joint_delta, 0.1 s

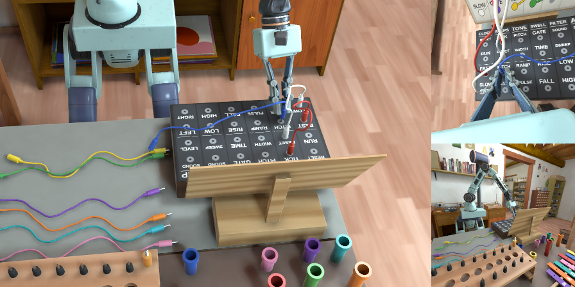R joints -64 24 -4 117 -54 28 97, 386 396 106, 53 9 -85, 18 -98 0, 11. Torso joints 264. Base. Camera 1192 105 933, -64 11 -76, 11 99 5

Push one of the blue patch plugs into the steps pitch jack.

R495509493503488490515489 B500500500
